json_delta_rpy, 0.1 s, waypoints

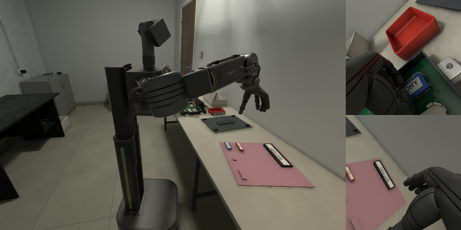R 487 -267 341, 0 0 -100, 90 44 0, 81, tips 13 -10 103, 18 89 104, 3 90 105, -11 90 102, -24 88 86. L 415 517 18, 4 0 -100, -97 -26 -4, 3, tips 14 -28 88, 15 -51 90, 6 -36 62, -8 -33 55, -18 -33 50. Base. Camera 201 -850 572, -3 91 -41, 100 4 1

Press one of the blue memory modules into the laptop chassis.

{"right": {"position": {"x": 2.0, "y": 1.9, "z": -0.1}, "rotation": {"roll": -0.5, "pitch": 0.0, "yaw": -0.1}, "thumb": {"thumb_x": -0.1, "thumb_y": 0.1, "thumb_z": 0.0}, "index": {"index_x": 0.0, "index_y": -0.1, "index_z": 0.0}, "middle": {"middle_x": 0.0, "middle_y": -0.1, "middle_z": 0.0}, "ring": {"ring_x": 0.0, "ring_y": -0.1, "ring_z": 0.0}, "little": {"little_x": 0.0, "little_y": -0.1, "little_z": 0.0}}, "left": {"position": {"x": 0.0, "y": 0.0, "z": -18.0}, "rotation": {"roll": 0.0, "pitch": 1.4, "yaw": -0.4}, "grip": 0.05, "thumb": {"thumb_x": 0.1, "thumb_y": 1.1, "thumb_z": 4.3}, "index": {"index_x": -1.0, "index_y": -3.0, "index_z": 4.0}, "middle": {"middle_x": 0.0, "middle_y": -0.2, "middle_z": -0.7}, "ring": {"ring_x": 0.0, "ring_y": 0.1, "ring_z": -0.8}, "little": {"little_x": 0.5, "little_y": -0.1, "little_z": -1.4}}, "base": {"forward": 0.1, "left": 0.2, "turn_left": 0.0}}
